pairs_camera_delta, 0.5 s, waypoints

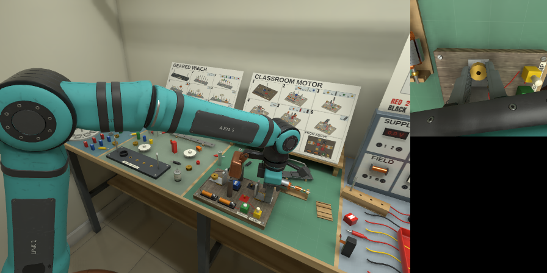R 207 194 724, -1 87 49, -29 46 -84, 23. Camera 558, 1 -87 -49

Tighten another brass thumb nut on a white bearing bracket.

position x=+0 y=-1 z=+0 rotation rx=-0.6 ry=+62.8 rz=+35.0 grip=-23
